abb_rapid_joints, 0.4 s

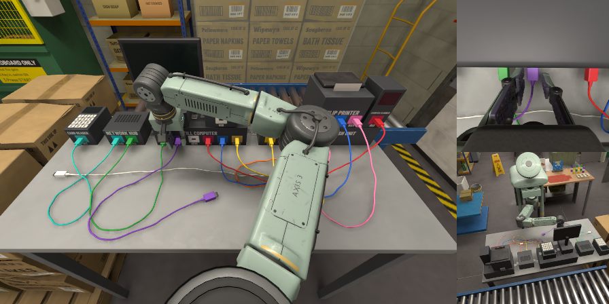R joints 32 98 -80 106 85 -93 74, 735 177 50, 27 1 -96, 0 -100 -1, 30. Torso joints 613. Base. Head 0 45. Camera 237 0 495, 71 0 -71, 0 -100 0
MoveAbsJ [32.3,97.8,-80.3,106.3,85.3,-92.5,74.0], vmax, fine, tool0;
g_MoveTo 30.3;
Set_torso [613.2];
Set_base [0.0,0.0,0.0];
Set_head [0.0,45.0];

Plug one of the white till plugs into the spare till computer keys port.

MoveAbsJ [32.7,99.4,-79.0,107.4,87.3,-93.3,74.9], vmax, fine, tool0;
g_MoveTo 30.2;
